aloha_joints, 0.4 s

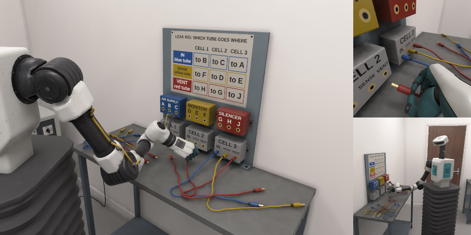R joints 9 21 77 -30 -75 132, 456 -530 41, 53 -27 -80, -43 -90 2, 0, tips 17 35 106, 19 54 108, 6 45 64, -10 42 57, -22 42 51. Torso joints 442. Base. Camera -624 -532 636, 93 6 -36, 7 -100 1
[0.156, 0.370, 1.349, -0.515, -1.308, 2.301, 0.00, 0.017, 0.035, 0.106, 0.019, 0.054, 0.108, 0.006, 0.045, 0.064, -0.010, 0.042, 0.057, -0.022, 0.042, 0.051, 0.442, 0.000, 0.000, 0.000]

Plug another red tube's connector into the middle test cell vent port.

[0.259, 0.345, 1.154, -0.583, -1.309, 2.467, 0.00, 0.018, 0.040, 0.104, 0.019, 0.049, 0.105, 0.006, 0.045, 0.063, -0.010, 0.042, 0.057, -0.021, 0.041, 0.051, 0.442, 0.000, 0.000, 0.000]
